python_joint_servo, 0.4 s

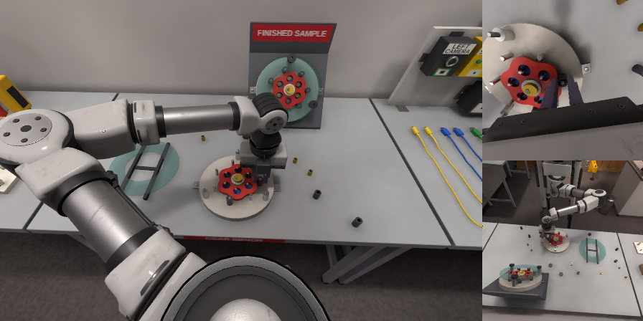R joints -61 103 90 131 81 82 -70, 599 -33 50, 0 0 -100, 1 -100 0, 19. Torso joints 622. Base. Head 3 50. Camera 246 4 549, 64 3 -77, 5 -100 0
arm.servo_j([-1.060, 1.792, 1.578, 2.290, 1.408, 1.423, -1.225])
arm.gripper.move(0.019)
torso.move(0.622)
base.move(0.000, 0.000, 0.000)
head.move(0.046, 0.879)

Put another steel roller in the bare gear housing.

arm.servo_j([-1.063, 1.797, 1.565, 2.288, 1.395, 1.429, -1.220])
arm.gripper.move(0.032)
